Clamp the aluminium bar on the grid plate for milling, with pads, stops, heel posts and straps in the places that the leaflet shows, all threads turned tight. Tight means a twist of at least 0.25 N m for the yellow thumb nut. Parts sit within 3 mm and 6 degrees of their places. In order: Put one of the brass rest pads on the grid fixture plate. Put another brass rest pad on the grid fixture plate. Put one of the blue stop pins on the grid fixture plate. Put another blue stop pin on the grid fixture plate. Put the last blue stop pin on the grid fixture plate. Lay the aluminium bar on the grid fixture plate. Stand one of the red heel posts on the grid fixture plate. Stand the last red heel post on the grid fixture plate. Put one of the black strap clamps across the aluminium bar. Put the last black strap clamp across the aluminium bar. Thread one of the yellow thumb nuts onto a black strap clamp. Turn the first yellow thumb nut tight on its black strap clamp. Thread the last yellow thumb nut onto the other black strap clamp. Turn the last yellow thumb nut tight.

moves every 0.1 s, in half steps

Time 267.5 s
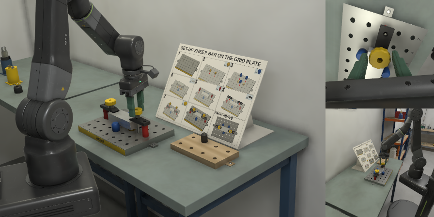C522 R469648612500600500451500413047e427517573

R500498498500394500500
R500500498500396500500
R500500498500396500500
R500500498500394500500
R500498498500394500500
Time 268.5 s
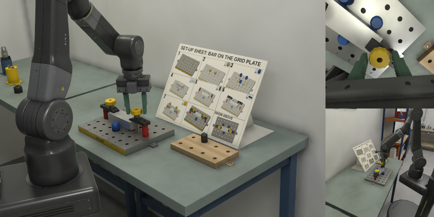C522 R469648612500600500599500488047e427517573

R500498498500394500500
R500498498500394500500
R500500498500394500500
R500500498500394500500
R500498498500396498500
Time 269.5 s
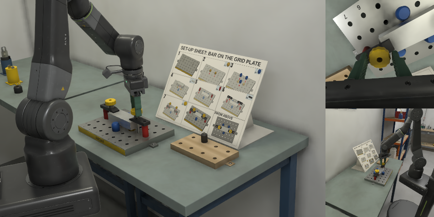C522 R469648612500600500465500594047e427517573

R500500498500460500500
R500500498
hold
R500498498500500500460
R500500498500500500460
R500500498500502500460
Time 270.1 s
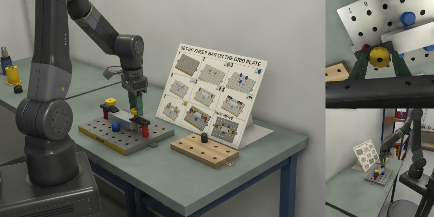C522 R469648612500600500455500590046e427517573

R500500498500502500463
hold
hold
R500500498500522500500
R500500498500564500500
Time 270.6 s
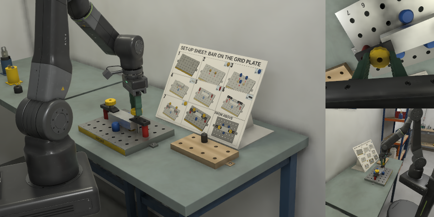C522 R469648612500600500468500595036e427517573

R500500498500596500500
R500500498500604500500
R500500498500606500500
R500500498500606500500
R500500498500606500500
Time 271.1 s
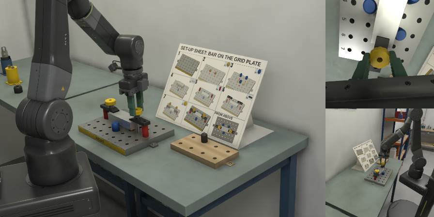C522 R469648612500600500560500580036e427517573

R500500498502606500500
R500500498500606500500
R500500498500606500500
R500500498500606500500
R500500498500604500500
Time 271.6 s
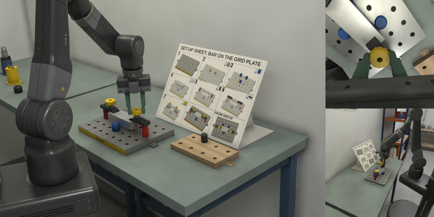C522 R469648612500600500600500494036e427517573

R500500498500604500500
R500500498500606500500
R500500498500606500500
R500500498500606500500
R500500498500606500500
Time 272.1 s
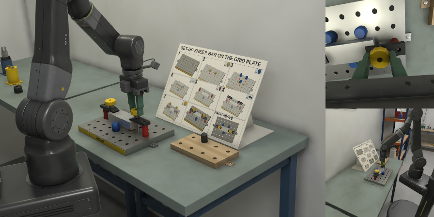C522 R469648612500600500551500414036e427517573

R500500498500606500500
R500500498500606500500
R500500498500606500500
R500500498500606500500
R500500498500606500500
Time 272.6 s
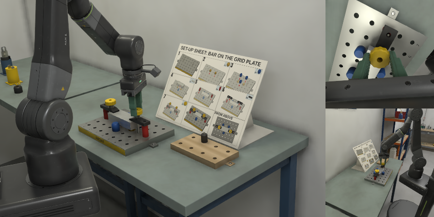C522 R469648612500600500457500410036e427517573

R500500498500606500500
R500500498500606500500
R500500498500604500500
R500500498500604500500
R500500498500606500500
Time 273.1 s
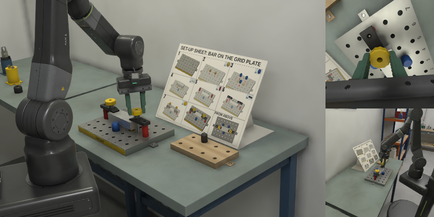C522 R469648612500600500401500485036e427517573

R500500498500606500500
R500500498500582500500
R500500498500540500500
R500500498500512500500
hold
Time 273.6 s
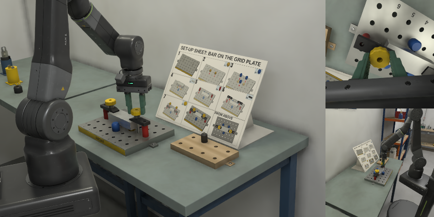C522 R469648612500600500406500533036e427517573

hold
R500500498500500500510
hold
hold
hold
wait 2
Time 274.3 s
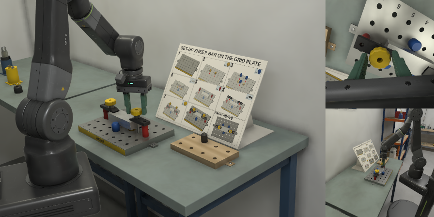C522 R469648612500600500406500533046e427517573

R500498498500476500500
R500498498500434500500
R500498498500404500500
R500500500500396500500
R500500500500396500500
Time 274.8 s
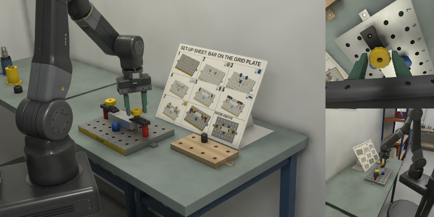C522 R469648612500600500407500464046e427517573

R500500498500394500500
R500498498500394500500
R500498498500394500500
R500500498500394500500
R500500498500394500500
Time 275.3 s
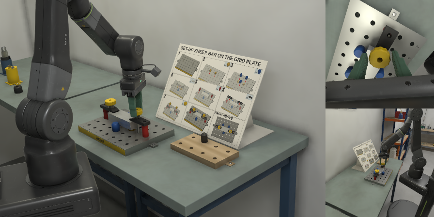C522 R469648612500600500479500402046e427517573

R500500498500396500500
R500498498500396500500
R500498498500394500500
R500500500500394500500
R500500500500394500500
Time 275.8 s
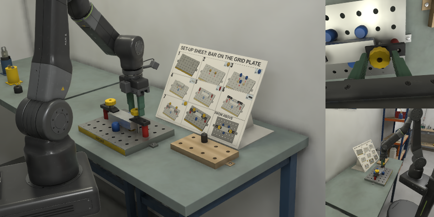C522 R469648612500600500562500422046e427517573

R500500498500394500500
R500498498500396500500
R500498498500396500500
R500500498500394498500
R500500498500394498500
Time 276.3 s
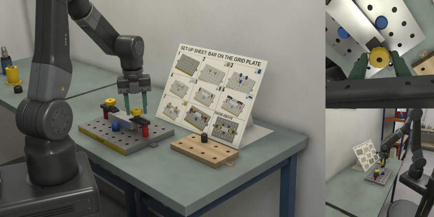C522 R469648612500600500600500508046e427517573

R498498498500394500500
R500498498500394500500
R500500498500394500500
R500500498500396500500
R500500498500396500500
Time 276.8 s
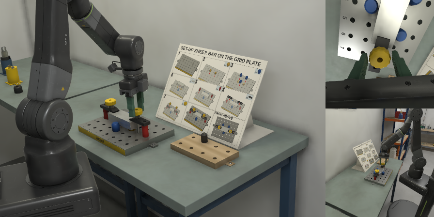C522 R469648612500600500540500592046e427517573

R500498498500394500500
R500498498500394500500
R500500500500394500500
R500500500500418500500
R500500498500460500500
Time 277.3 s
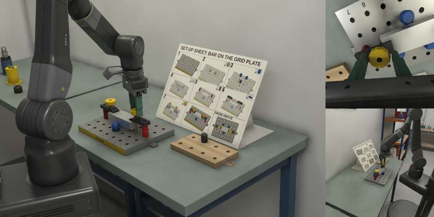C522 R469648612500600500460500592046e427517574

hold
hold
R500498498502500500460
R500498498502500500460
R500498498500500500460
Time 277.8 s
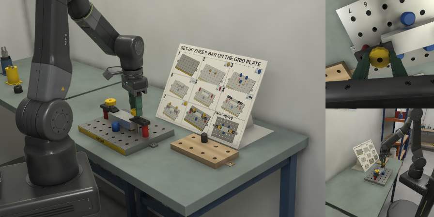C522 R469648612500600500456500590037e427517573

R500500498500500500463
hold
hold
R500500498500524500500
R500500498500566500500
R500500498500596500500
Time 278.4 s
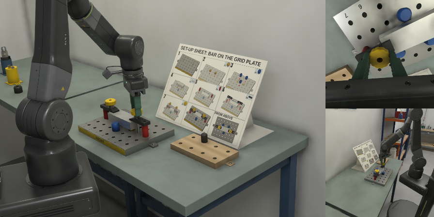C522 R469648612500600500468500595036e427517573

R500500498500604500500
R500500498500604500500
R500500498500606500500
R500500498500606500500
R500500498500606500500
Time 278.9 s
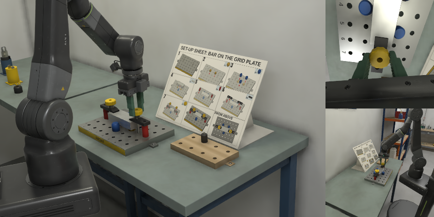C522 R469648612500600500567499574036e427517573

R500500498500606500500
R500500498500604500500
R500500498500604500500
R500500498500606500500
R500500498500606500500
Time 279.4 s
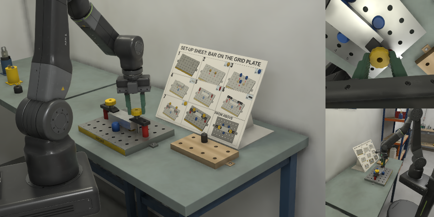C522 R469648612501600500600499495036e427517573

R500500498502606500500
R500500498502606500500
R500500498500606500500
R500500498502606500500
R500500498502606500500
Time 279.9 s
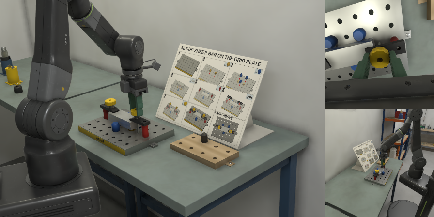C522 R469648612500600500543500410036e427517573

R500500498500604500500
R500500498500604500500
R500500498502606500500
R500500498502606500500
R500500498500606500500
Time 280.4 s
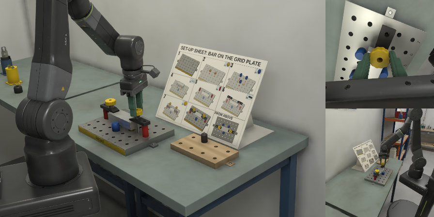C522 R469649612500600500457500410036e427517573

R500500498500606500500
R500500498502606500500
R500500498502606500500
R500500498500604500500
R500500498500604500500
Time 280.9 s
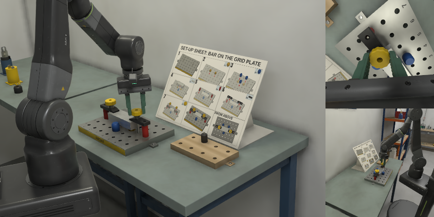C522 R469649612500600500401500485036e427517573

R500500498500582500500
R500500498500542498500
hold
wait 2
R500500498500500500510
hold
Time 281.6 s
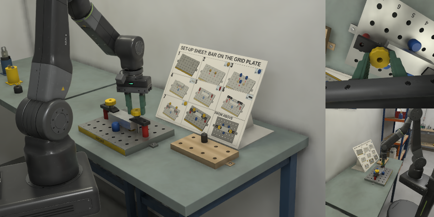C522 R469649612500600500405500532036e427517573

hold
hold
hold
hold
R500498500500476500500
